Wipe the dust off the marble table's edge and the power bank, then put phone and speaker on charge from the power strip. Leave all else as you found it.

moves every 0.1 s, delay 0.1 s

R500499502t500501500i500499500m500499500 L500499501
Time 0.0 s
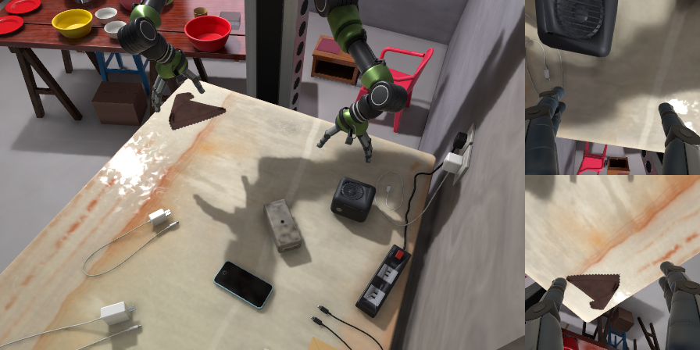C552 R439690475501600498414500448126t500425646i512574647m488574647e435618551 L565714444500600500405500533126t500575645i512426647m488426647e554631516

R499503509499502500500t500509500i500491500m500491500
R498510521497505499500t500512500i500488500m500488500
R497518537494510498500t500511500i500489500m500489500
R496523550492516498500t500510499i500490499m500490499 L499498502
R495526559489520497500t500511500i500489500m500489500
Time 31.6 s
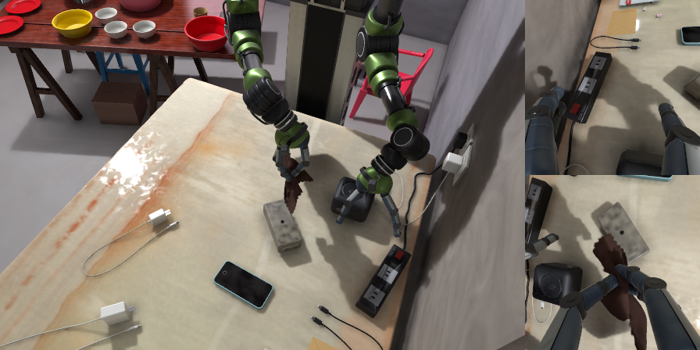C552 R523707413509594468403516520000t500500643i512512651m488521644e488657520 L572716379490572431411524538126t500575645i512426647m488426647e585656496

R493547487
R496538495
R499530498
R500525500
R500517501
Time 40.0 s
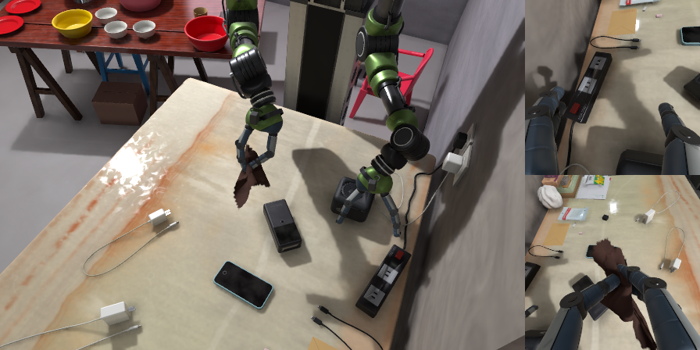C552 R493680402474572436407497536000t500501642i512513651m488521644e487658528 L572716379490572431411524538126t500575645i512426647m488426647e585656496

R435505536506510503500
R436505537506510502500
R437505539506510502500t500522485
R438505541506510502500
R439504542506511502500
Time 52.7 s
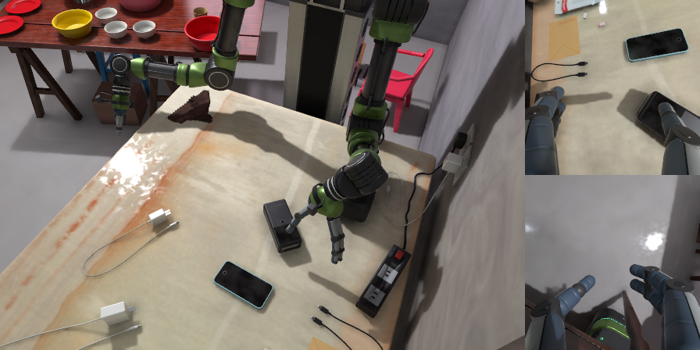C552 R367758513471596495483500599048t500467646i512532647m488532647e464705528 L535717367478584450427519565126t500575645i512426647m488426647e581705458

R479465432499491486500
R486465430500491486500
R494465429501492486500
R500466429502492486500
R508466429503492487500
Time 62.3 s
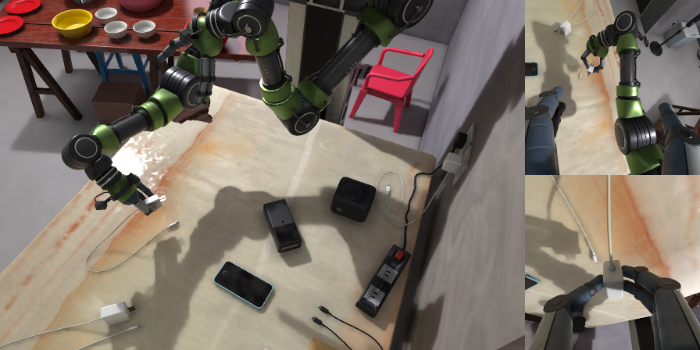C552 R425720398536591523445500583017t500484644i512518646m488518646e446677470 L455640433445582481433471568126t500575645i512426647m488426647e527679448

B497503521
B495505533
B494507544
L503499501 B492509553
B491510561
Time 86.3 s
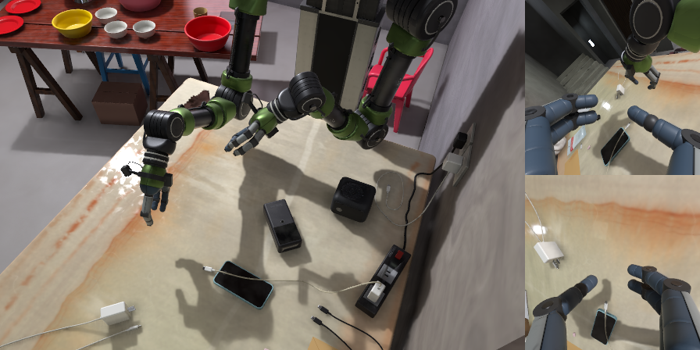C552 R432712385486595471515531594042t500470646i512529647m488529646e480703486 L482673404425522437469572562033t500526630i512475631m488475631e583707460

L511526486464519485500t500498499i500502499m500502499
L510525486465520484500t500492496i500506498m500506498
L509524485466521483500t500497499i500502500m500502500
L507523485468521482500t500493497i500505498m500505498
L506522485469521481500t500500501i500501500m500501500
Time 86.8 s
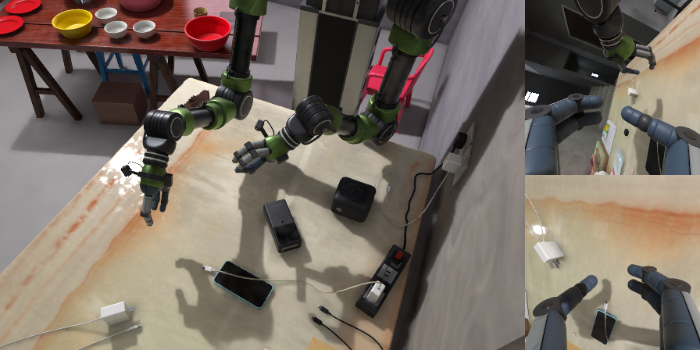C552 R432712385486595471515531594042t500470646i512529647m488529646e480702486 L485683398413510452499597524022t500519628i512480630m488480630e592708465

L505522485469522480500t500502502i500499501m500499501
L504521484470523479500
L503521483471523478500
L502520483473524477500
L501520483474524477500
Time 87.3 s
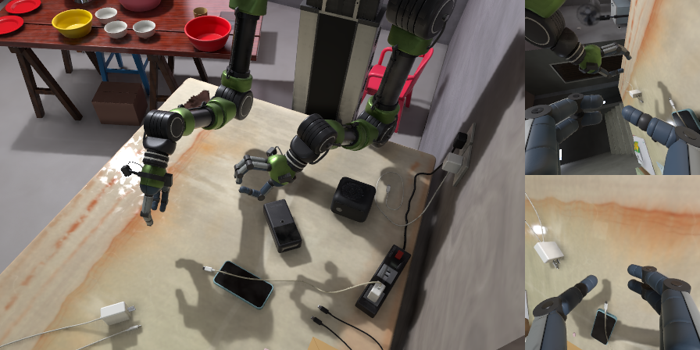C552 R432712385486595471515531594042t500470646i512529647m488529646e480702486 L487691393406518472523596483023t500520629i512480630m488480630e590707462

L500519482475525476500
L499519482475525475500
L498518482476525475500
L497517482477525474500
L495517482479526473500
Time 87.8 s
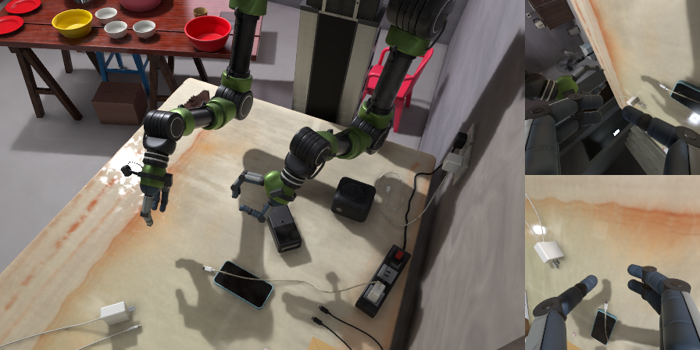C552 R432712385486595471515531594042t500470646i512529647m488529646e480703486 L486700385411545495538569438023t500521629i512480631m488480631e582706454

L494517482480526473500
L493517482481527472500
L492517482481527472500
L491517481482527472500
L490517481483527471500
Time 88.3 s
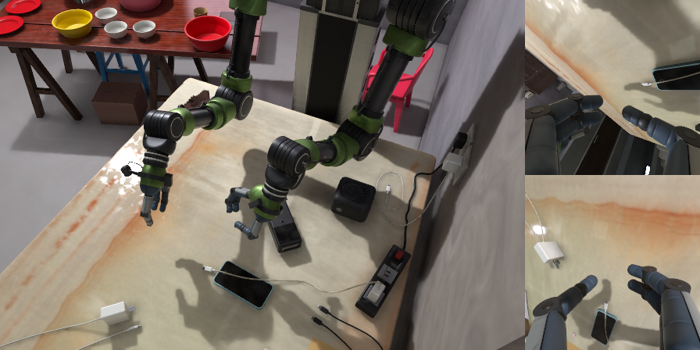C552 R432712385486595471515531594042t500470646i512529647m488529646e480703486 L483708378434575508529535411023t500521629i512480631m488480631e571701444

L489518481484527471500
L488518481485527470500
L486519481486527470500
L485519481487527470500
L484520481487527470500
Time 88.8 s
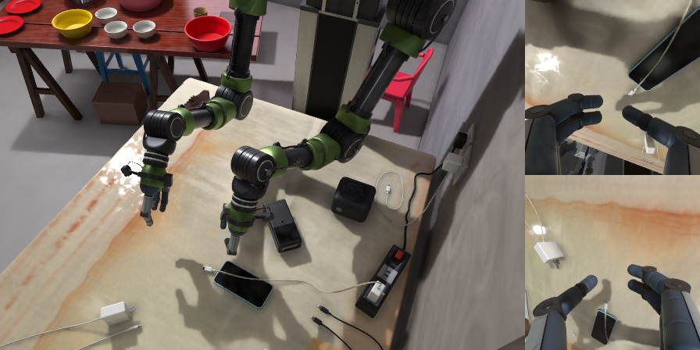C552 R432712385486595471515531594042t500470646i512529647m488529646e480703486 L479717370472596508502509400023t500521629i512480631m488480631e558694436

L483521481488527470500
L483522482489525472500
L482522483491522475500
L482524483493516481500
L482525484496511488500
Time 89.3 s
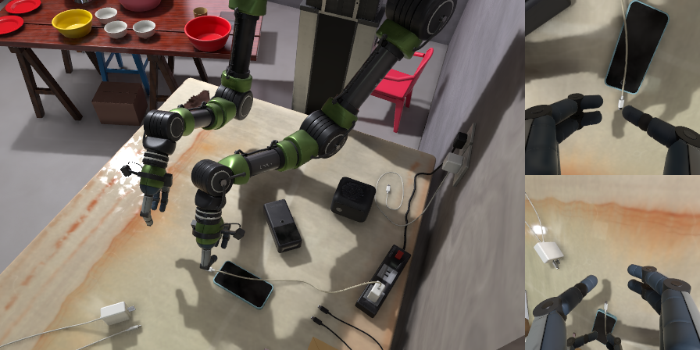C552 R432712385486595471515531594042t500470646i512529647m488529646e480703486 L473726362511599496469500405023t500521629i512480631m488480631e544684431

L488519488498506494500
hold
hold
hold
hold
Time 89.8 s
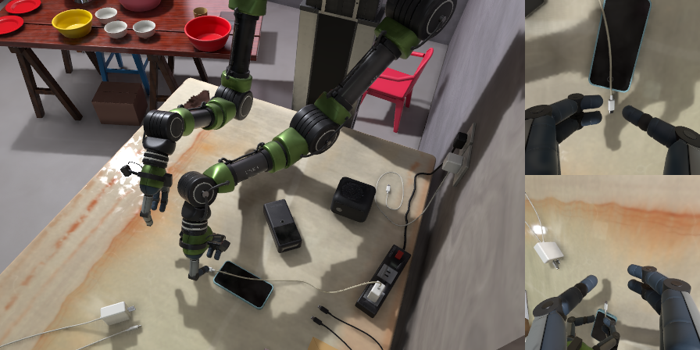C552 R432712385486595471515531594042t500470646i512529647m488529646e480703486 L469732359519598493462501407023t500521629i512480631m488480631e537676428

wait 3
L501509501
L500518502499499500500
L500523502
L500522502
L501519502
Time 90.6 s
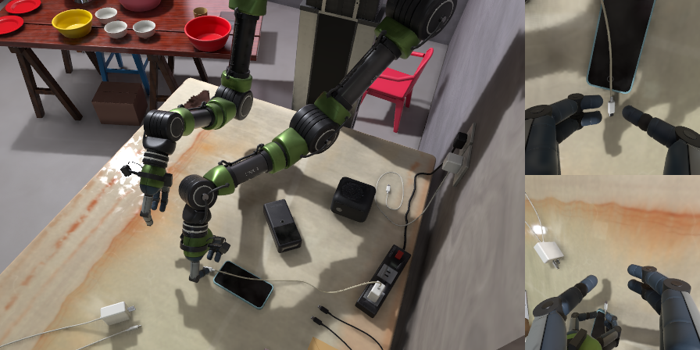C552 R432712385486595471515531594042t500470646i512529647m488529646e480703486 L469736359519598492463500407023t500521629i512480631m488480631e536676428

L501516502500500500500
hold
L501505501
hold
hold
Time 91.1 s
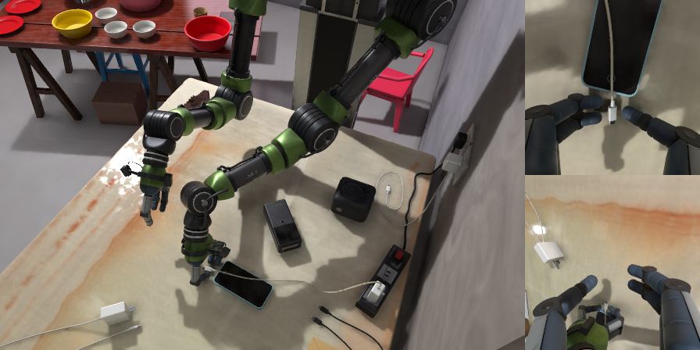C552 R432712385486595471515531594042t500470646i512529647m488529646e480703486 L468742359519598492463500407023t500521629i512480631m488480631e536675428

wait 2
Lt500495500i500505500m500505500
hold
Lt500495500i500505500m500505500
Lt500495500i500505500m500505500
Lt500495500i500505500m500505500
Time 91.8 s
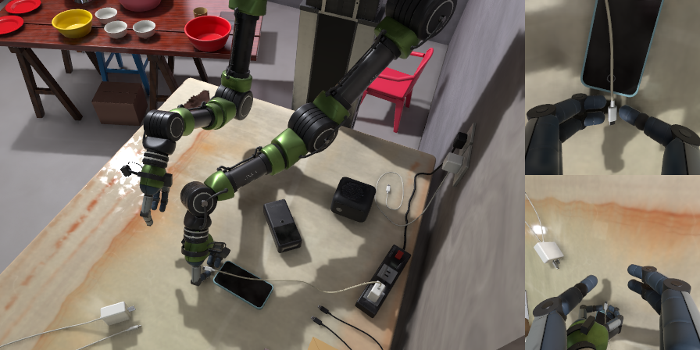C552 R432712385486595471515531594042t500470646i512529647m488529646e480703486 L468742359519598492463500407015t500516629i512484631m488484631e536675428

Lt500495500i500505500m500505500
Lt500495500i500505500m500505500
Lt500500499i500505500m500500499
Lt500501500i500505500m500499500
Li500506499
